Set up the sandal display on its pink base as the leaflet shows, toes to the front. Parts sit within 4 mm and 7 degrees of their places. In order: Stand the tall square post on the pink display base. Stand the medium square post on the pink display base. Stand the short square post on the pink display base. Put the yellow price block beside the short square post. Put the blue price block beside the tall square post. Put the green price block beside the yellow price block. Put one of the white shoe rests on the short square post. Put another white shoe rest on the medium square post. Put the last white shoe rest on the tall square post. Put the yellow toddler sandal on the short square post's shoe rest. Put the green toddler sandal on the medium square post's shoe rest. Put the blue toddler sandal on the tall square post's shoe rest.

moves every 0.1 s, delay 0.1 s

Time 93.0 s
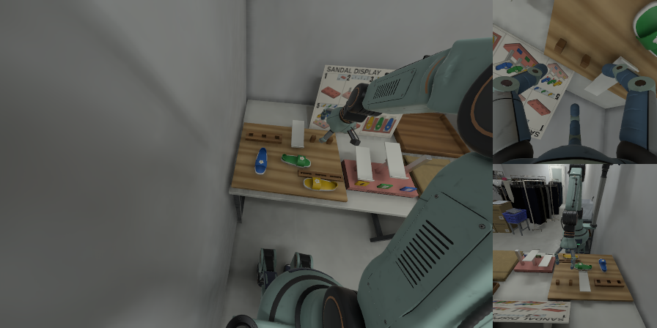C559 R580625369508591540401503515093t500445647i547527647m453527647e561521276

R459516525487499504500
R461517523488499503500
R469518518492500502500
R479519513497500501500
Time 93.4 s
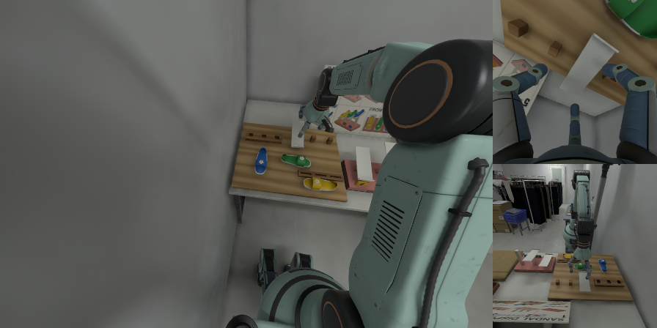C559 R563633379503598522401500514093t500445647i547527647m453527647e556533290

R489516507
R497512502
R500507500
hold
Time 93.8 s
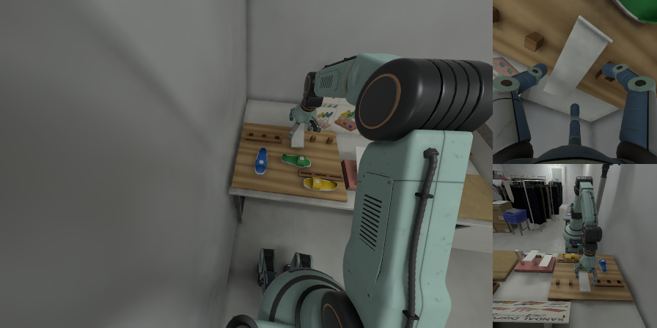C559 R559639382503598521401500514093t500445647i547527647m453527647e555536294

hold
hold
hold
R500505500
R500510500
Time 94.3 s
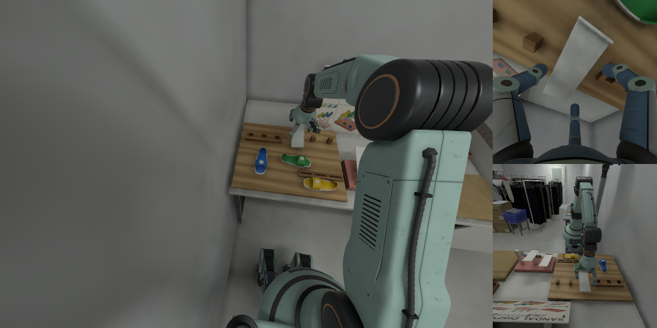C559 R559640382503598521401500513093t500445647i547527647m453527647e555536294

R500513500
R500515499
R500513499
R500510500
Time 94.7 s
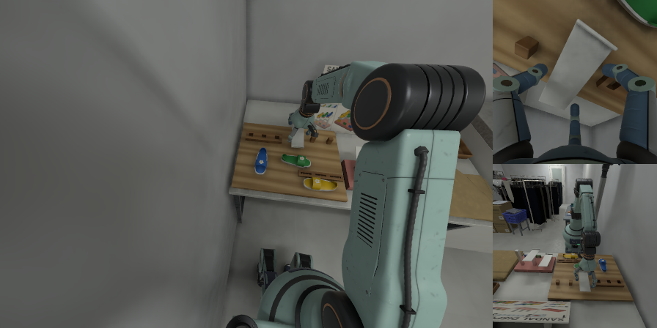C559 R559646382503598521401500513093t500445647i547527647m453527647e555539296

R500506500
hold
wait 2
Rt500505500i496497500m508495500
hold
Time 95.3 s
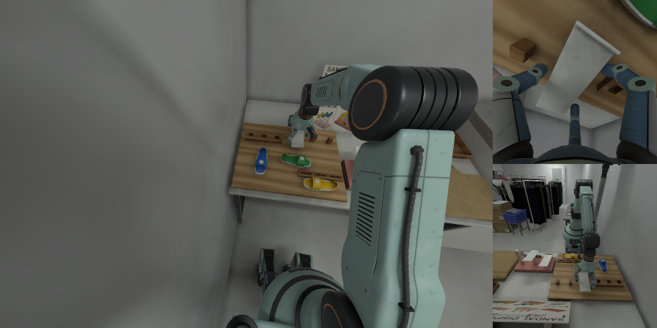C559 R559647382503598521401500513091t500447647i546527647m454526647e555539296

Rt500505500i496498500m504498500
Rt500505500i496498500m503498500
Rt500505500i496498500
Rt500500499i499500500m501500500
Rt500503499i496497499m505497499
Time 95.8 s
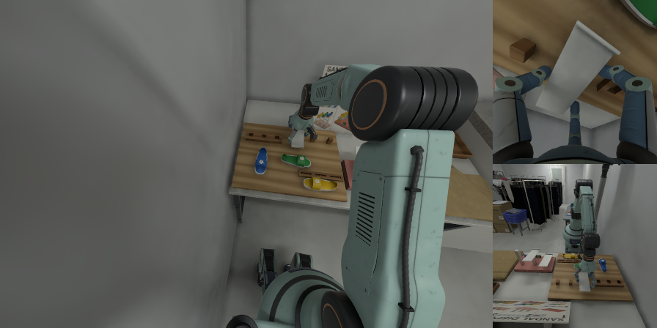C559 R559647382503598521401500513079t500452647i542525647m460523647e555539296

Rt500504500i495496500m506496499
R500496500t500506500i494496499m506496499
R500490500t500506500
R500486500t500507499m504496499
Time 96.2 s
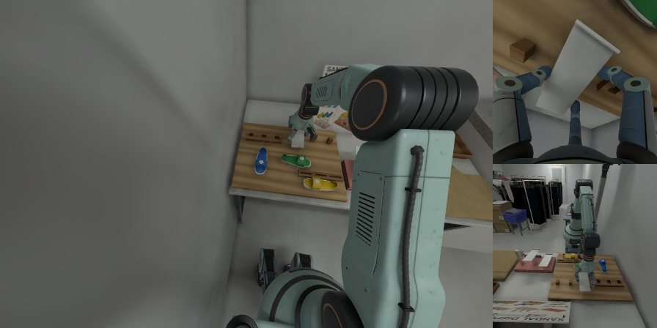C559 R559646382503598521401500513075t500452647i538523646m463523646e555539295

R500484500m504495499
R500487500t500506499i498497500
hold
hold
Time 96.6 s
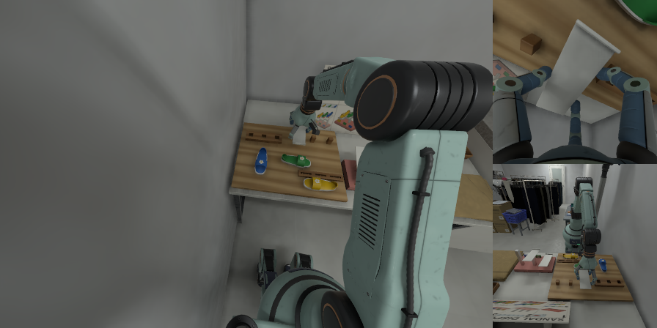C559 R559640382503598521401500513074t500453646i538523646m464523646e555536294

Ri498496500m502495500
hold
R501497499
R504491498
R513485494501500500500
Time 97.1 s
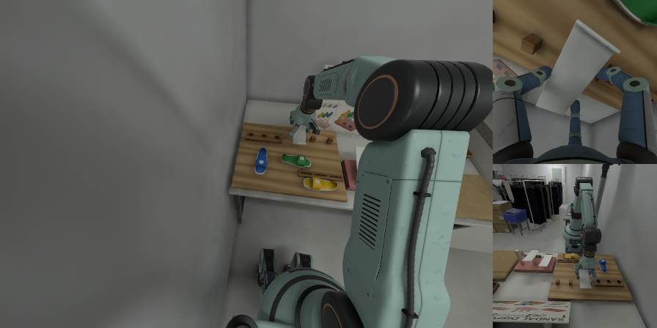C559 R559640381503598521401500513074t500453646i538523646m463522647e556536293

R525480488504500500500
R536477482508500499500i499496499m503494499
R542477478512500497500
R545479476514501495500
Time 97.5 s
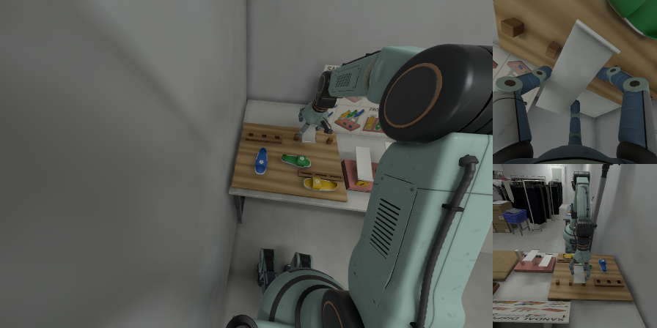C559 R571631376504595530401500513074t500452646i538523646m463522646e560525282

R546481476514501494500
R546482476513501493500
R547483476510502491500i500496500m502495499
R546484477507502491500
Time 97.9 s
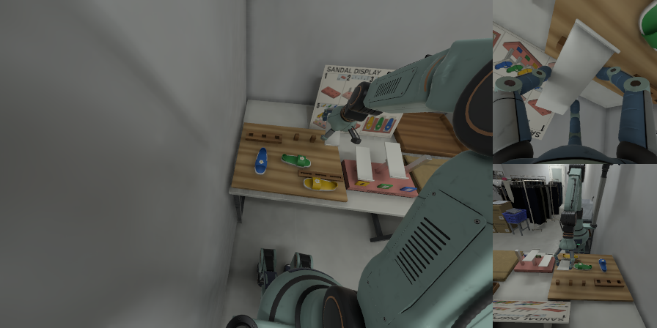C559 R591622366513587548401506515074t500452646i538523646m463522646e563516268

R547485477504502492500
R548485477500502493500
R547486477496502495500
R547487477493501498500
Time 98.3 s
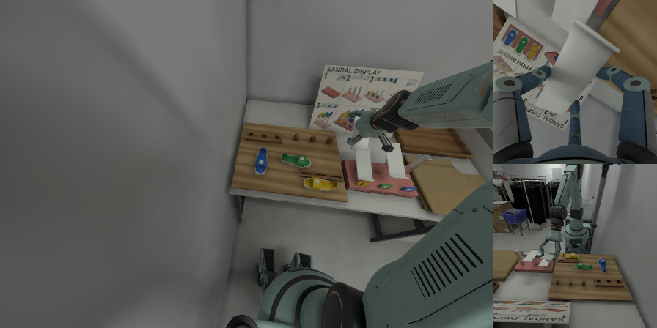C559 R612616356523583551403516518074t500452646i539522646m463522646e566513261

R549488477491501500500
R549488478489501503500
R549489478487500506500
R550490478486500509500
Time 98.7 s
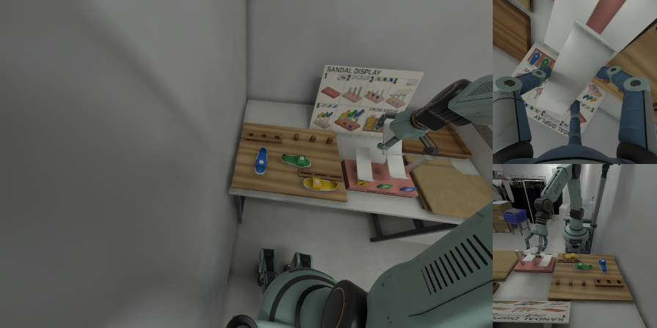C559 R634610345521590539403516516074t500452646i539522646m463522646e574515262

R549492478487500511500
R548495479489499511500
R544499480492499509500
R535505483496500505500
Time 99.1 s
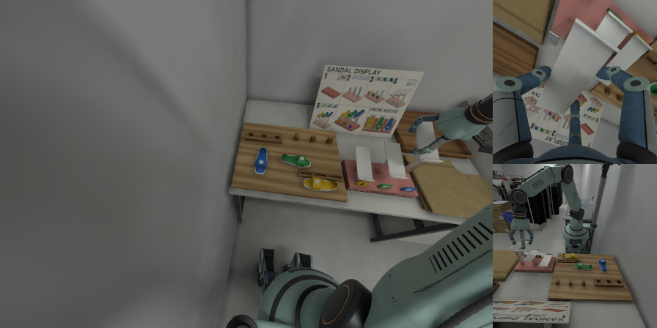C559 R655607335506597522401503513074t500452646i539522646m463522646e590524267

R521510489498500502500
R509512495
R503512499
R500509500
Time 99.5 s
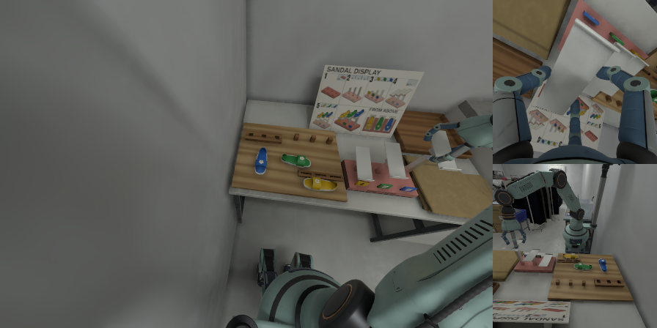C559 R663612331502598519401500513074t500452646i539522646m463522646e596528268

hold
R500501500
hold
hold
hold
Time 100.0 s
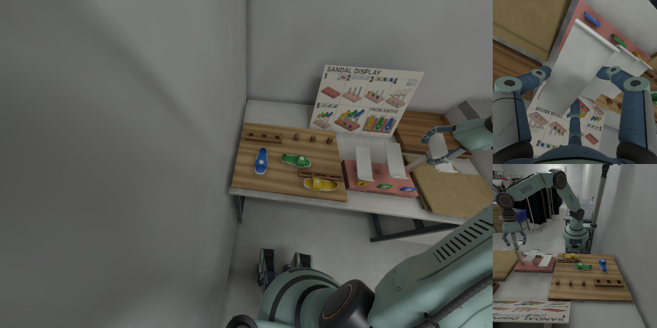C559 R663613331503598519401500513074t500452646i539522646m463522646e596528268

R499502501
R499505501501501500500
R500506500
R500505500
R500506500
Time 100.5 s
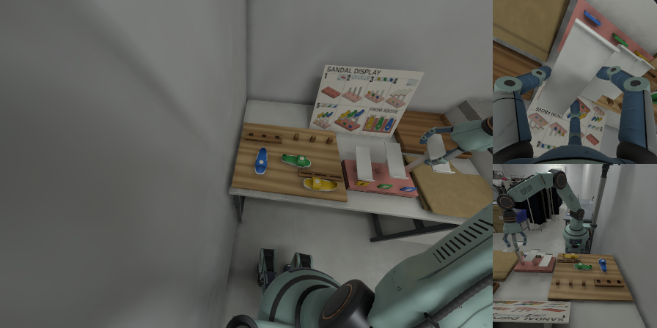C559 R663615331503598519401500514074t500452646i539522646m463522646e596528269

R500505500
R500503500
hold
hold
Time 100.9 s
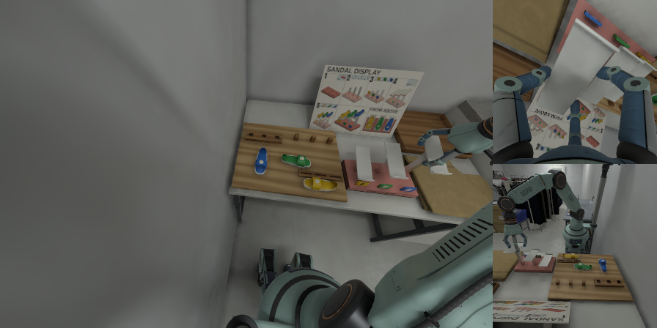C559 R663617331503598519401500514074t500452646i539522646m463522646e596529269

hold
R500503500
R500507500
R500508500
R500506500
